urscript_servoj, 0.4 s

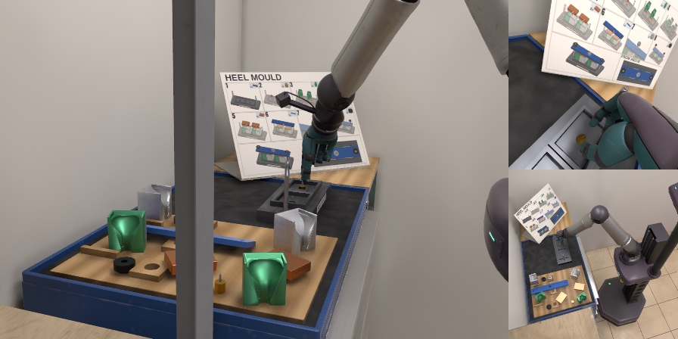R joints 24 39 -11 102 -66 14 109, 510 -330 65, 15 4 -99, 28 -96 0, 14, tips 15 27 125, 16 68 125, 6 43 72, -10 40 64, -21 39 59. Torso joints 811. Base. Camera 253 762 357, 32 -91 -25, -94 -34 3
servoj([0.4165, 0.6816, -0.1845, 1.7888, -1.1589, 0.2365, 1.8965])
rq_move(219)
set_thumb([0.015, 0.027, 0.125])
set_index([0.016, 0.068, 0.125])
set_middle([0.006, 0.043, 0.072])
set_ring([-0.010, 0.040, 0.064])
set_little([-0.021, 0.039, 0.059])
set_torso([0.811])
set_base([0.000, 0.000, 0.0000])

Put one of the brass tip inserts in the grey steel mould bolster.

servoj([0.4675, 0.6985, -0.0506, 1.7069, -1.0503, 0.4733, 1.6844])
rq_move(218)
set_index([0.015, 0.068, 0.125])
set_middle([0.006, 0.044, 0.074])
set_ring([-0.010, 0.040, 0.065])
set_base([0.000, 0.000, 0.0001])
